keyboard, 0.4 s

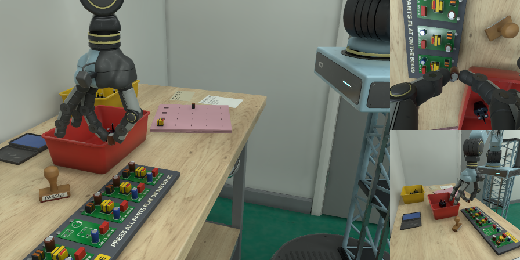R -178 295 695, -3 100 1, -96 -4 26, 11, tips 0 -19 176, 30 101 173, 0 16 178, -30 101 173. Camera 431, 0 39 92, 100 0 0

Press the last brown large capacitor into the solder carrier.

> a22 f19 s90 e2 x11
